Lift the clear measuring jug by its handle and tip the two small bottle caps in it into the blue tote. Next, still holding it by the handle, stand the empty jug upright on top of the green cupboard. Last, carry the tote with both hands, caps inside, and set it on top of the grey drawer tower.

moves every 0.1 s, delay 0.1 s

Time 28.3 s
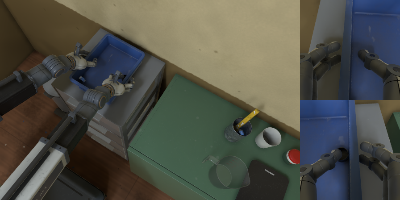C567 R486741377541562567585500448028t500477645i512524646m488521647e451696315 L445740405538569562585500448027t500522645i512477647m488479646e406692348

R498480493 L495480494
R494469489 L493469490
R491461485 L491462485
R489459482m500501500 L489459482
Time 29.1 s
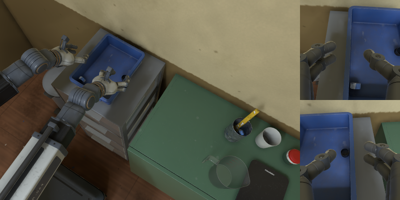C567 R480716367541562567585500448045t500468645i512530646m488530647e445677304 L438716395538569562585500448045t500531645i512470647m488469646e399673339

R499497499
hold
hold
hold
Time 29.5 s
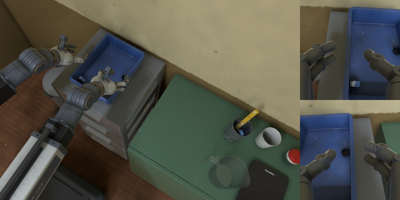C567 R480715367541562567585500448045t500468645i512530646m488530647e444675303 L438715394538569562585500448045t500531645i512470647m488469646e398672338

hold
hold
hold
hold
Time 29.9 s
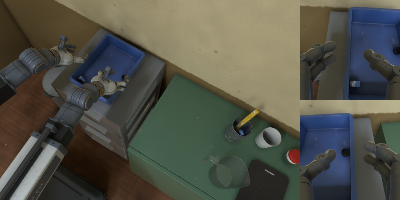C567 R480715367541562567585500448045t500468645i512530646m488530647e444675303 L438715394538569562585500448045t500531645i512470647m488469646e398672338

hold
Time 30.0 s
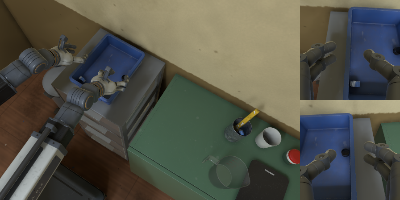C567 R480715367541562567585500448045t500468645i512530646m488530647e444675303 L438715394538569562585500448045t500531645i512470647m488469646e398672338

hold
hold
hold
hold
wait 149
done
